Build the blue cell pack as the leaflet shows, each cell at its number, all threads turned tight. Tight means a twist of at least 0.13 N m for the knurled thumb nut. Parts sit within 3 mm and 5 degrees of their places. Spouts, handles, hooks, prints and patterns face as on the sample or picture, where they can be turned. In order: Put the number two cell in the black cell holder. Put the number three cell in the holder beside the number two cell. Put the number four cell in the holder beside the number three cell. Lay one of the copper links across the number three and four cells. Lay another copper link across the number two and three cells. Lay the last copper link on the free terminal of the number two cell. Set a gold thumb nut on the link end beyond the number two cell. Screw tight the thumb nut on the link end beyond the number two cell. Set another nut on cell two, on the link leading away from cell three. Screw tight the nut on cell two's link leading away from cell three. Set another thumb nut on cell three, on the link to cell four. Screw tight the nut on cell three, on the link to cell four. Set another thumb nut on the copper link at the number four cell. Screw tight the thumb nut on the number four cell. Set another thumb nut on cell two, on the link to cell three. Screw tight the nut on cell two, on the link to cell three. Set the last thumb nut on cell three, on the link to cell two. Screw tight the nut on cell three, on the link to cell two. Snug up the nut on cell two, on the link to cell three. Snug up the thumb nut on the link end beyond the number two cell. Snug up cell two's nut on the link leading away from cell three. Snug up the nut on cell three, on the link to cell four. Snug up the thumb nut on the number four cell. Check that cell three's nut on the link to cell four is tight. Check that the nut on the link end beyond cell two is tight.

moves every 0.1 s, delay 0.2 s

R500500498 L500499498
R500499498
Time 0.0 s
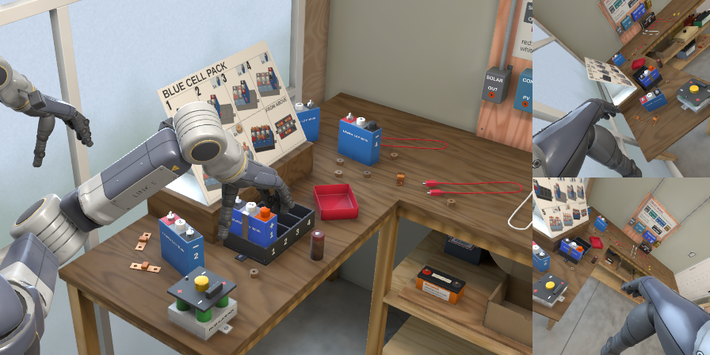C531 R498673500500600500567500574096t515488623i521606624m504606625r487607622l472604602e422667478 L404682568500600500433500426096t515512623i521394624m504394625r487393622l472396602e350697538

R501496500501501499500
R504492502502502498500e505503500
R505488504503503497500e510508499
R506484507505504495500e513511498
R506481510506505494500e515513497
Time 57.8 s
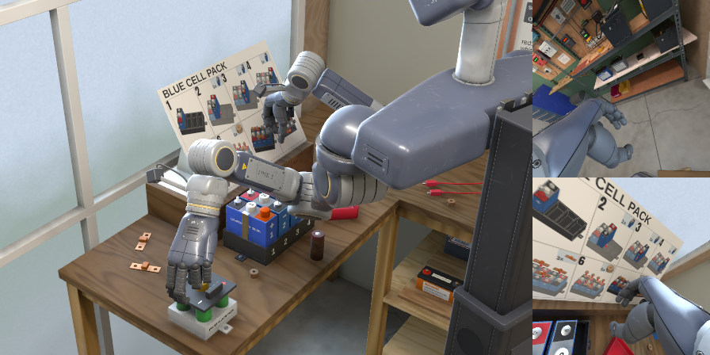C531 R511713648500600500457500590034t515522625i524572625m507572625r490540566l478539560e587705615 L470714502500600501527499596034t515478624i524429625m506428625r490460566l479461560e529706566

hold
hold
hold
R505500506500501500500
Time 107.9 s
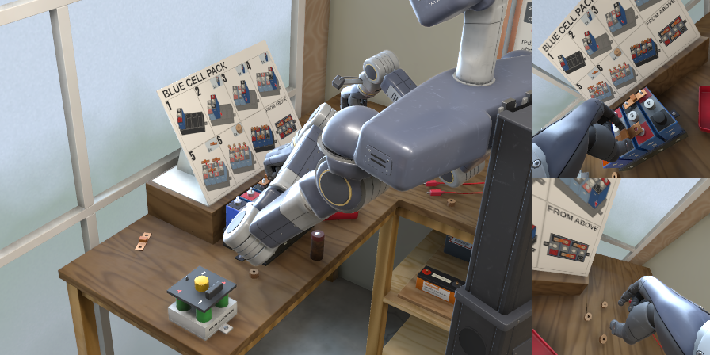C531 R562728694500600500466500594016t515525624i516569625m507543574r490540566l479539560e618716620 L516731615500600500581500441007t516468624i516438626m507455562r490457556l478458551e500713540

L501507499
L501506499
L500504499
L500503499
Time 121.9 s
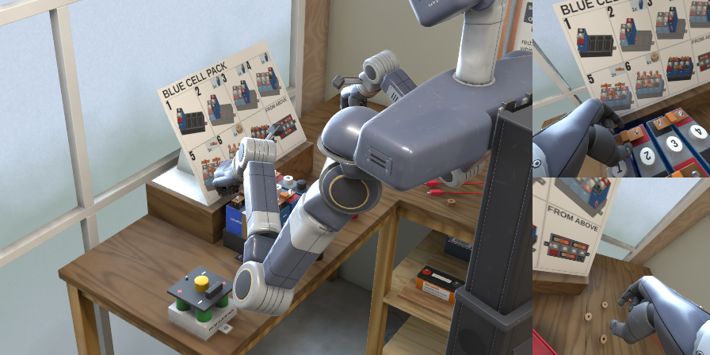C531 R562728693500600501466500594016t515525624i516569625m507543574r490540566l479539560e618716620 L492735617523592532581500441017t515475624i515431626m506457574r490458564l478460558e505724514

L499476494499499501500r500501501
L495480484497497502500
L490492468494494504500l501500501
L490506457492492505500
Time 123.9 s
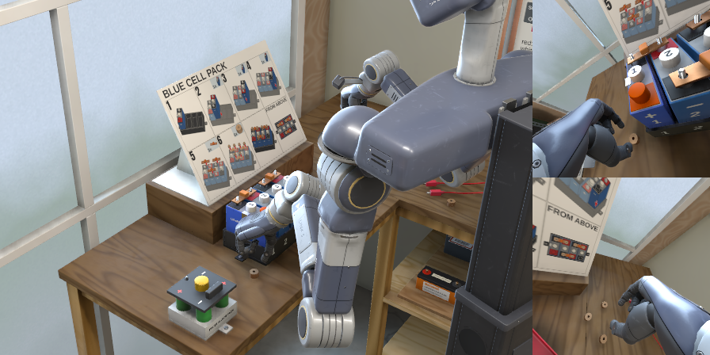C531 R562728693500600501466500594016t515525624i516569625m507543574r490540566l479539560e618716620 L499757582500600500596500472017t515475624i515431626m506457574r490460566l479461560e533733501

L500512498
L500517498
L500519499
L500516499
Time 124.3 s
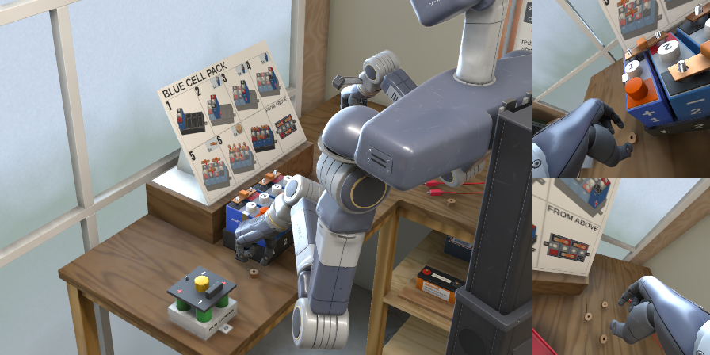C531 R562728694500600500466500594016t515525624i516569625m507543574r490540566l479539560e618716620 L499760582500600500596500472017t515475624i515431626m506457574r490460566l479461560e531732499

L501512499
L501508498
L500506498
L500503499
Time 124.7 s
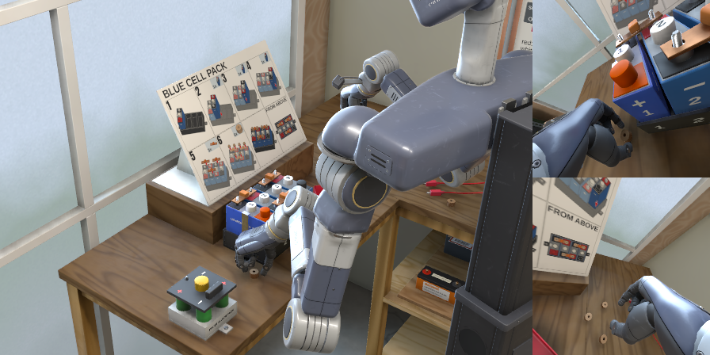C531 R562728693500600501466500594016t515525624i516569625m507543574r490540566l479539560e618716620 L499767582500600500596500472017t515475624i515431626m506457574r490460566l479461560e527731497

hold
hold
Lt500496500i500505500
hold
Li500506500
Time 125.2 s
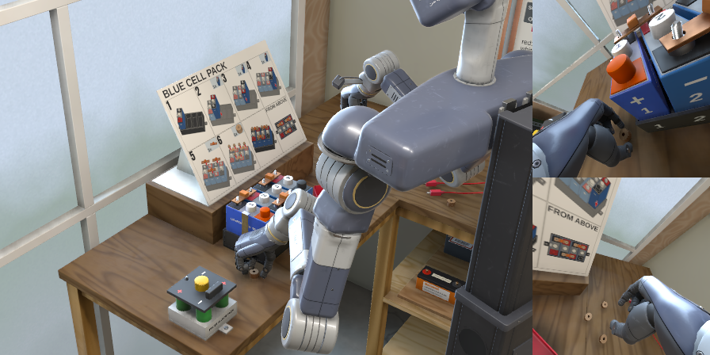C531 R562728693500600501466500594016t515525624i516569625m507543574r490540566l479539560e618716620 L499768582500600500596500472016t515475624i515431626m506457574r490460566l479461560e526731496

Lt500497500i501507499
Lt500497500i501507499
Li501507500
Lt500501500i500501500
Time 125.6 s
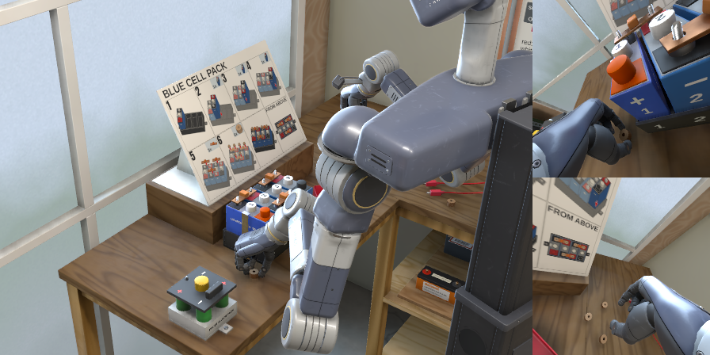C531 R562728693500600501466500594016t515525624i516569625m507543574r490540566l479539560e618716620 L499768582500600500596500472009t516471624i515437626m506457574r490460566l479461560e526731496

Lt500497499i501504498m500500499l500500499
Lt500492498i501508497m500500497r500500497l500500497
Lt501489497i502511496
Li501510497m500500497r500500497
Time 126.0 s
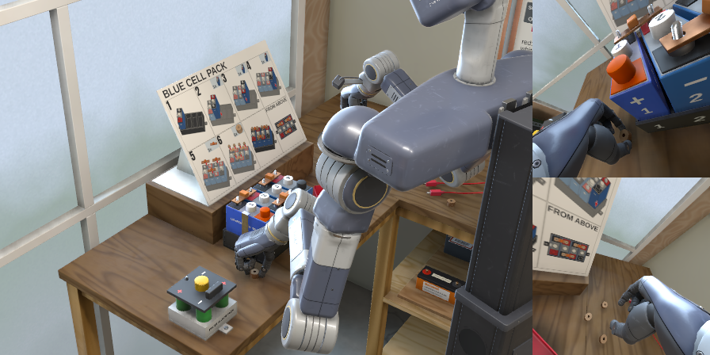C531 R562728693500600501466500594016t515525624i516569625m507543574r490540566l479539560e618716620 L499768582500600500596500472008t516471624i516439625m506457574r490460566l479461559e526731496

Lt501490497m500500497r500500497l501499498
Lm500500497r500500497l501499498
Lm500500497l501499498
Lm500500497r500500497l500500498
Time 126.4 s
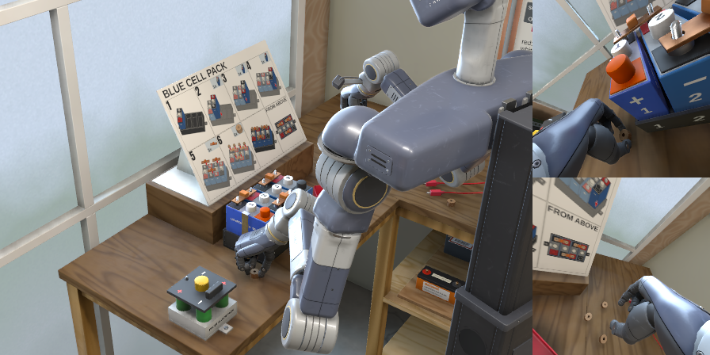C531 R562728693500600501466500594016t515525624i516569625m507543574r490540566l479539560e618716620 L499768582500600500596500472007t516469624i516439625m506456570r490460562l479460556e526731496

L500498499
L500496499m500500497r500499497l500500498
L500491499
L501486498m500500497l500499498
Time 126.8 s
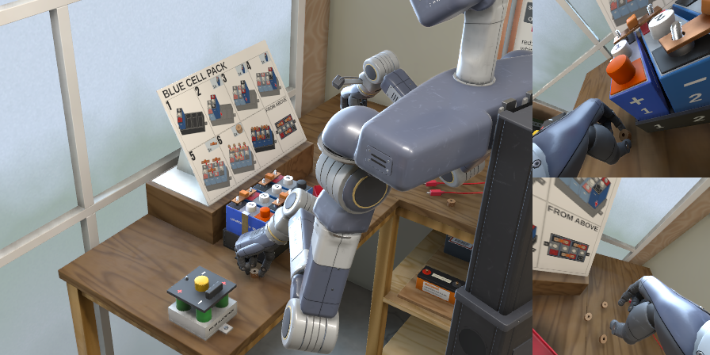C531 R562728693500600501466500594016t515525624i516569625m507543574r490540566l479539560e618716620 L499767582500600500596500472007t516469624i516439625m507456567r490460559l479460554e526731497

L500478499e515504508
L500469500500502500500m500499498r499499499e521505513
L499465500500504500500e506503513
L496463501500505500500e476497512
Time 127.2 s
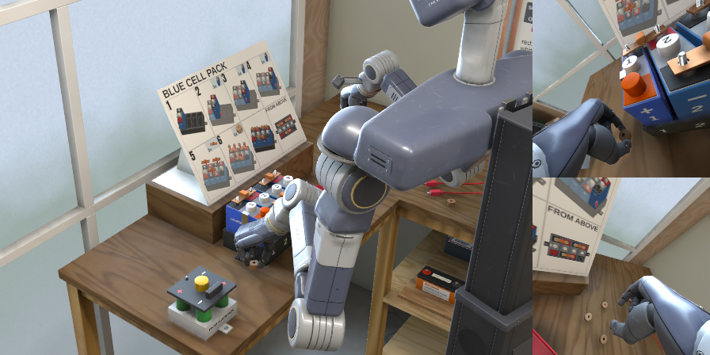C531 R562728693500600501466500594016t515525624i516569625m507543574r490540566l479539560e618716620 L499760582500600500596500472007t516469624i516439625m507456564r490459557l478459552e529732498

L495462503500506500500r500498499l500499499e458492514
L489459508500507500500e449486519
L481458514500508500500e446480525
L477460524500509500500e448475530
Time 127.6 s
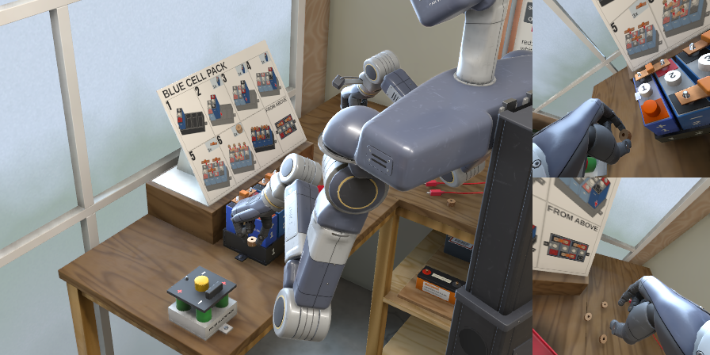C531 R562728693500600501466500594016t515525624i516569625m507543574r490540566l479539560e618716620 L497744584500600500593500464007t516469624i516439625m507455563r490458556l478458551e523731504

L476467533500509500500e455473533
L484472540500509500500e465472536
L497474544501509500500e475473539
L505488539501508500500e488482530
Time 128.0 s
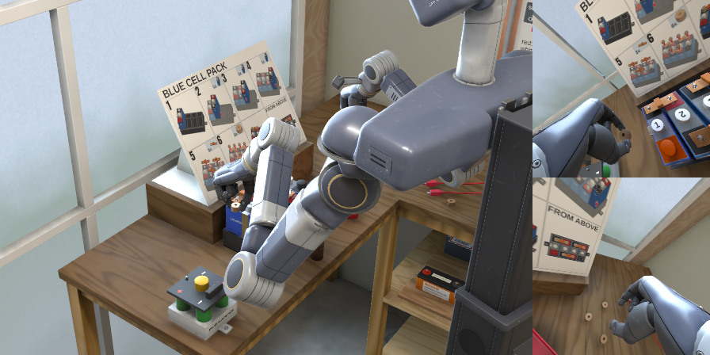C531 R562728693500600501466500594016t515525624i516569625m507543574r490540566l479539560e618716620 L487728596500600499588500452007t516469624i516439625m507455563r490457556l478458551e501721516

L507508529501507500500e498493516
L505518516501505500500
L501517505501503500500
L500510500
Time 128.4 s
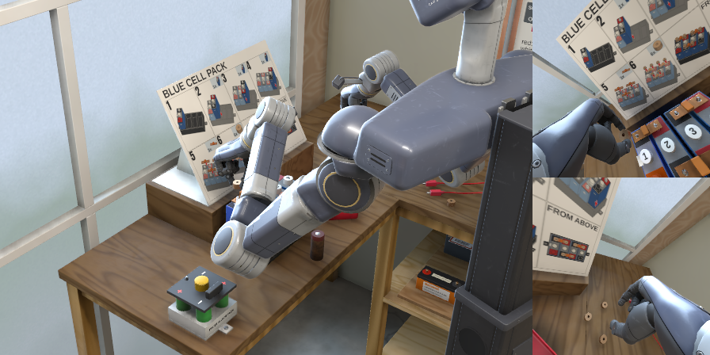C531 R562728694500600500466500594016t515525624i516569625m507543574r490540566l479539560e618716620 L489726611500600499582499442007t516469624i516439625m507455563r490457556l478458551e494713529

L500504499
hold
hold
hold
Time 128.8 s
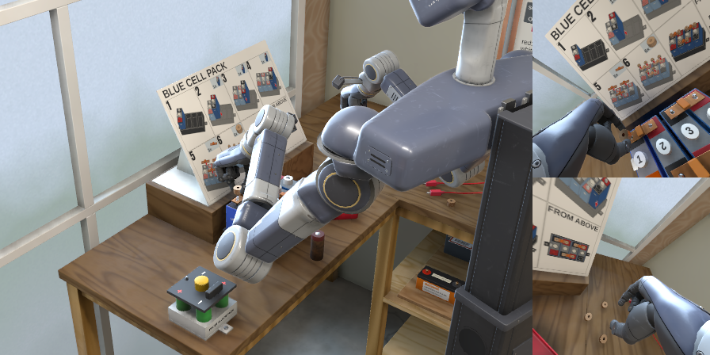C531 R562728693500600501466500594016t515525624i516569625m507543574r490540566l479539560e618716620 L489730612500600500581500441007t516469624i516439625m507455563r490457556l478458551e496715528

L500501498
L500503498
L500505499
L500506500
L500507500
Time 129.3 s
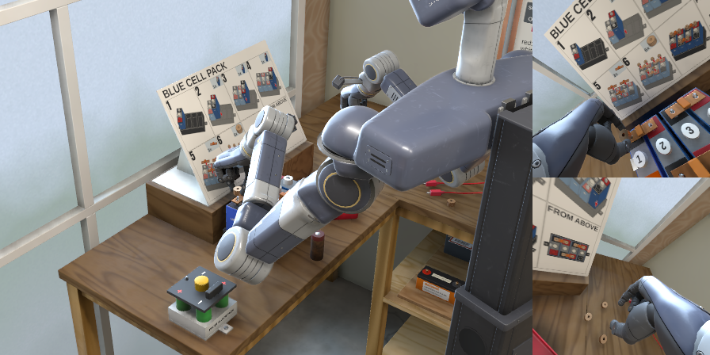C531 R562728693500600501466500594016t515525624i516569625m507543574r490540566l479539560e618716620 L489730612500600500581500441007t516469624i516439625m507455563r490457556l478458551e496715527

L500506499
L500505498
L501504499
L501502499
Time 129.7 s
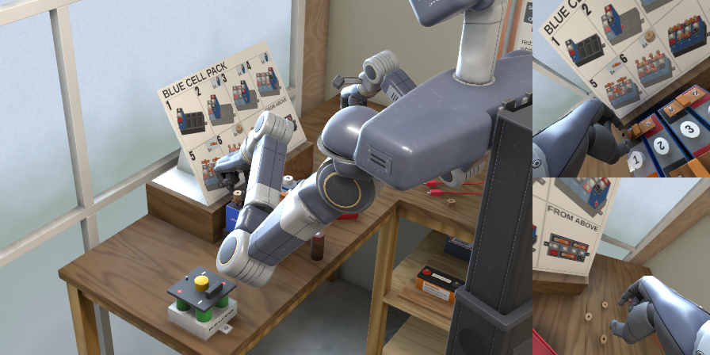C531 R562728694500600501466500594016t515525624i516569625m507543574r490540566l479539560e618716620 L489734612500600500581500441007t516469624i516439625m507455563r490457556l478458551e497716526

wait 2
Lt500494498i501506498m500500501r500500501l500500501
Lt500504500i500496500m500500502r500501502
Lt500505500i500495500m500500503l500501502
Lt501504500m500500503r500501502l501501502
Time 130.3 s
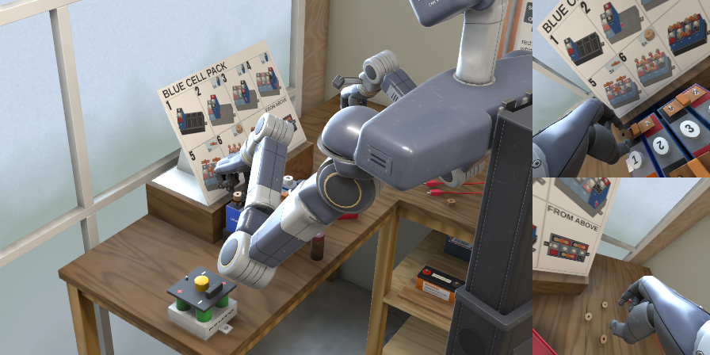C531 R562728693500600501466500594016t515525624i516569625m507543574r490540566l479539560e618716620 L489734612500600500581500441007t516469623i516439625m507455564r490457556l478458551e498717526

Li499498500r500500502l501501502
Lm500500502r500500502
Lt501499500i500501500r500500502l500500501
Lt501494499i501506499m500500502l500500501
Lt501488498i502513498
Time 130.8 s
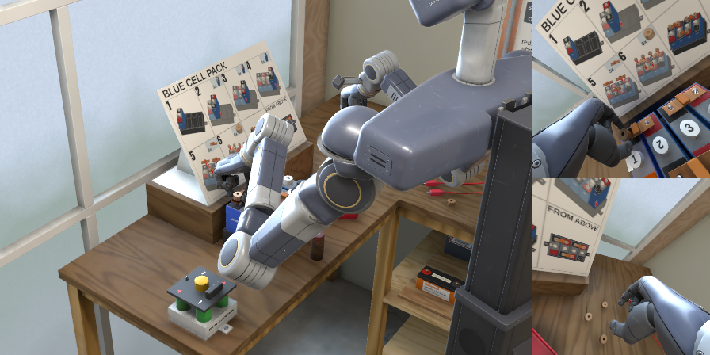C531 R562728693500600501466500594016t515525624i516569625m507543574r490540566l479539560e618716620 L489735612500600500581500441014t517473623i515434625m507455567r490458559l478459554e498717526

Lt500484497i502516497r500500501
Lt497487497i502514496l500500501
Li502514496m500500501
Lt497487496i503514495
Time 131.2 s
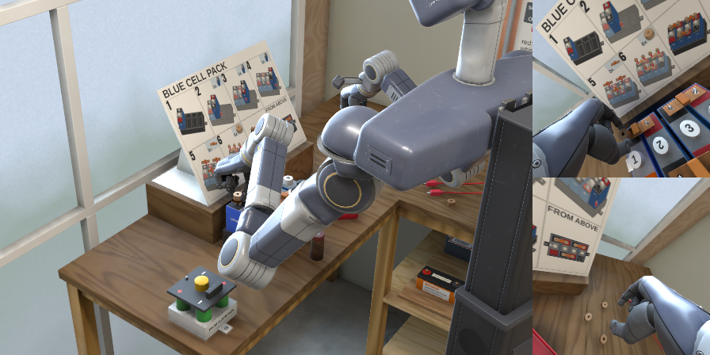C531 R562728693500600501466500594016t515525624i516569625m507543574r490540566l479539560e618716620 L489735612500600500581500441007t517469623i516439625m507455569r490458561l478459555e498717526

Lt497486496i504514495
Lt497485496i504515495
Li504515495
Lt499484497r500500501
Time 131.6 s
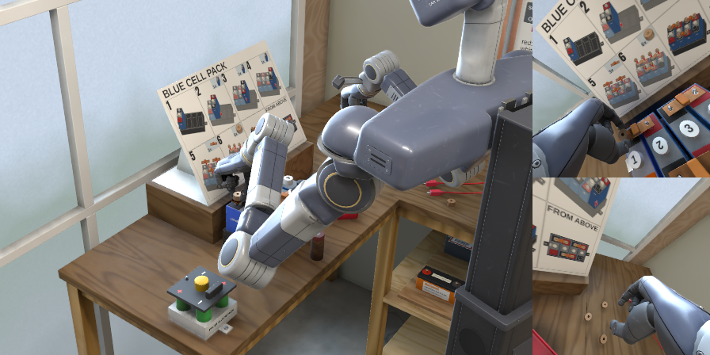C531 R562728694500600500466500594016t515525624i516569625m507543574r490540566l479539560e618716620 L489735612500600500581500441006t513468623i518439625m507455570r490458561l478459555e498717526

Lt500484497i501516495
hold
Lt496498500i503503500
Lt495501500i504500500
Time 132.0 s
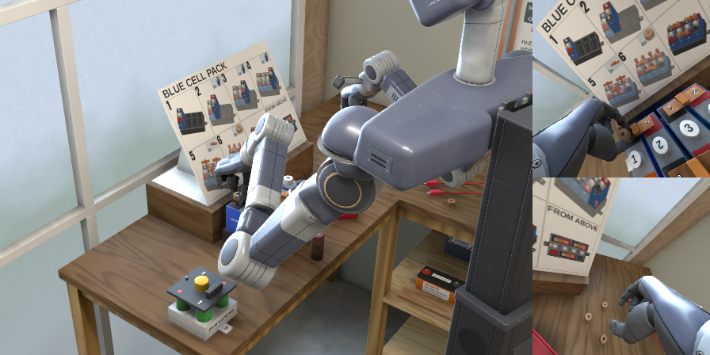C531 R562728693500600501466500594016t515525624i516569625m507543574r490540566l479539560e618716620 L489735612500600500581500441002t506465624i525442626m507455570r490458562l478459556e498717526

Lt496502500i504498500
Lt500505500i500496499
Lt507507500i493493500
Lt513507500i488493500
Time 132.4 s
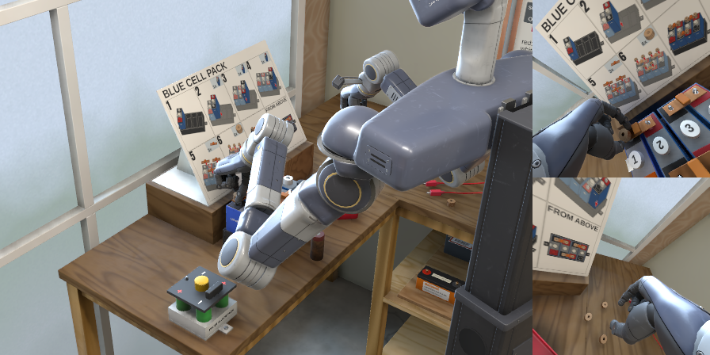C531 R562728694500600501466500594016t515525624i516569625m507543574r490540566l479539560e618716620 L489735612500600500581500441002t501466624i529442626m507455570r490458562l478459556e498717526

Lt514505500i488496500
Lt509499499i493502499
Lt504491498i498510498
Lt501485497i501515497
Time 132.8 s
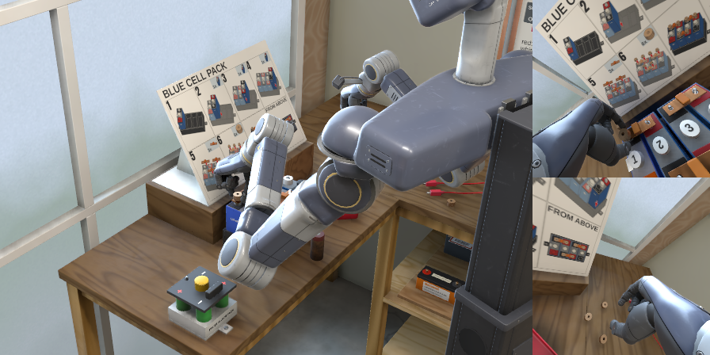C531 R562728693500600501466500594016t515525624i516569625m507543574r490540566l479539560e618716620 L489735612500600500581500441013t513473624i518435625m507455570r490458562l478459556e498717526

Lt497486497i502515496
hold
Li503514495
Lt498487496i504514495
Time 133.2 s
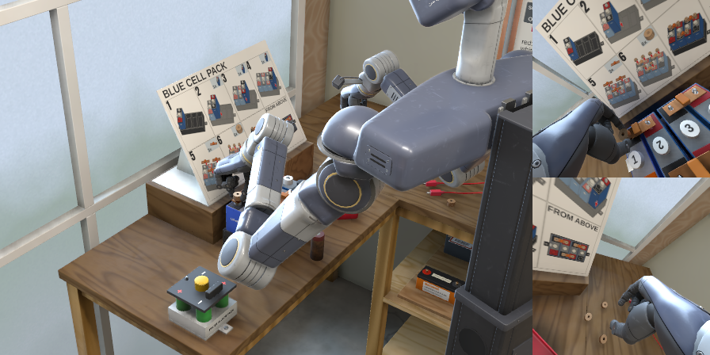C531 R562728693500600501466500594016t515525624i516569625m507543574r490540566l479539560e618716620 L489735612500600500581500441007t516469624i515439625m507455570r490458562l478459556e498717526

Lt497486496i504515495
Lt498485496i504515495
Lt499484496i503515495
Lt500484497i502516495
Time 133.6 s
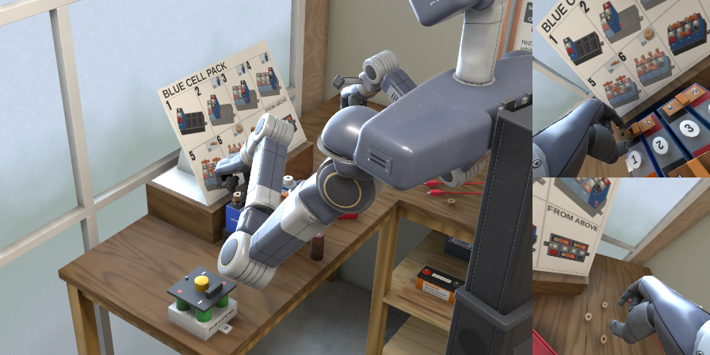C531 R562728694500600501466500594016t515525624i516569625m507543574r490540566l479539560e618716620 L489735612500600500581500441006t513468624i519439625m507455570r490458562l478459556e498717526

hold
L500500499t496497500i502503500
Lt496500500i503500500
Lt495502500i504499500
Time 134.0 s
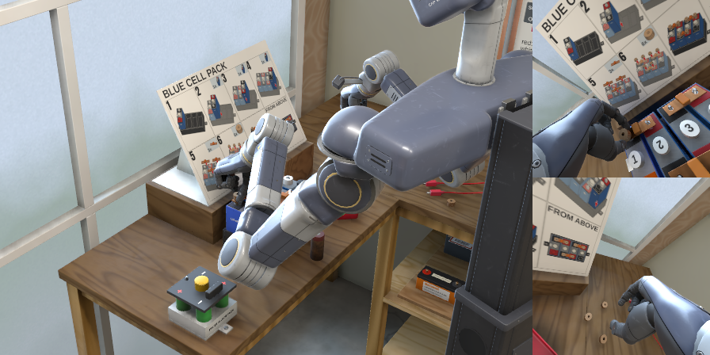C531 R562728693500600501466500594016t515525624i516569625m507543574r490540566l479539560e618716620 L489735612500600500581500441001t506465624i526442625m507455570r490458562l478459556e498717526

Lt499504500i502497499
Lt504506500i496494500
Lt511507500i489493500
Lt514506500i486495500
